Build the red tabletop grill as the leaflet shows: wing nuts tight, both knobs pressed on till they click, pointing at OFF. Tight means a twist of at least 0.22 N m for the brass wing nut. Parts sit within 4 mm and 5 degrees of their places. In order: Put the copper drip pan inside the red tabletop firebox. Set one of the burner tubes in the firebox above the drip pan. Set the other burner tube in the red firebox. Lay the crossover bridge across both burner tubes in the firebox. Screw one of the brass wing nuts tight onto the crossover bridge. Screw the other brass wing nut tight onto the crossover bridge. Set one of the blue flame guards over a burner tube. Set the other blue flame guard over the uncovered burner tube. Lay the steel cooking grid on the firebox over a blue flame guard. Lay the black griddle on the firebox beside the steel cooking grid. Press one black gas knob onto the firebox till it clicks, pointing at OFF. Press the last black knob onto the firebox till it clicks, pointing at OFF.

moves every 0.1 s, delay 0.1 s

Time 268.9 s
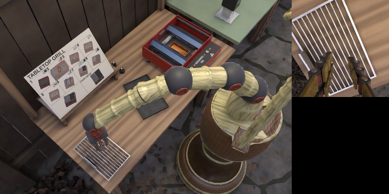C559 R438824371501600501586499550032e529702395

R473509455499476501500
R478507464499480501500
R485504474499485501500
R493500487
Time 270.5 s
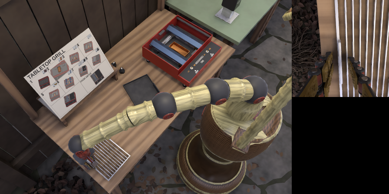C559 R423841355500600500564499577032e517733385

R502498501500499500500
hold
hold
R502498501500500501469
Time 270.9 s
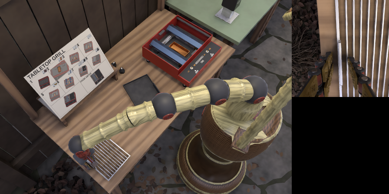C559 R423841355500600501563499578032e517734385

hold
hold
hold
hold
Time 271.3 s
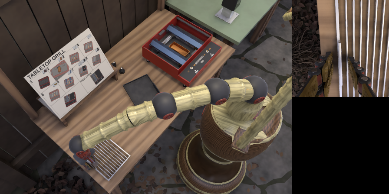C559 R423841355500600501563500578028e518733385

hold
hold
hold
hold
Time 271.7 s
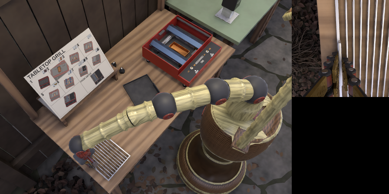C559 R423841355500600501563500578006e518733385

hold
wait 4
R503497502
hold
hold
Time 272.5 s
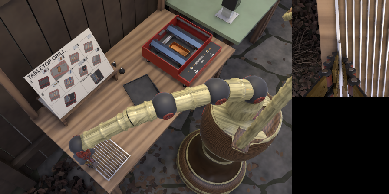C559 R423841355500600501563500578006e518733385

hold
R502483501
R503470502
R505459505499500500500
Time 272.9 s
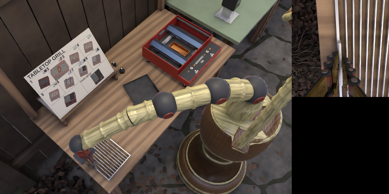C559 R423837356499600500563501578006e519728386

R512458512
R520465523501500499500
R528472534
R535479542
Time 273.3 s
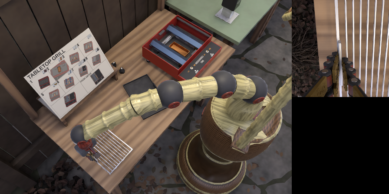C559 R429825362499600499563501578006e522716389

R536478544
R536479543
R535480542502501498500
R535480542
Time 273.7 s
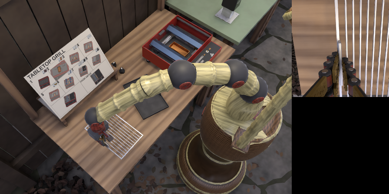C559 R443818379498600499563502578006e532697398

R536480543
R536480543502500498500
R536480543
R535480543
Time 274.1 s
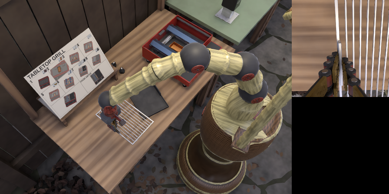C559 R459811399499600500563501577006e546680409

R535481543
R535482543
R536483544
R536484544502501498500
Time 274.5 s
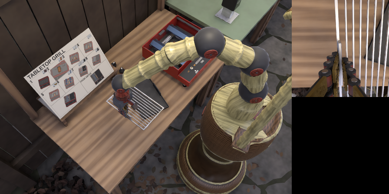C559 R471805414499600500563501577006e554673415

R537486544
R536487544
R536489545
R536490545502500498500
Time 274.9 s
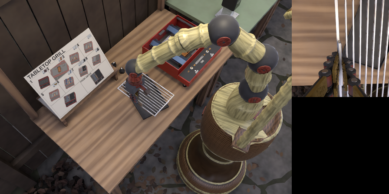C559 R485801432499600500564500577006e566666422

R537491545
R537492545
R537494545
R537495546
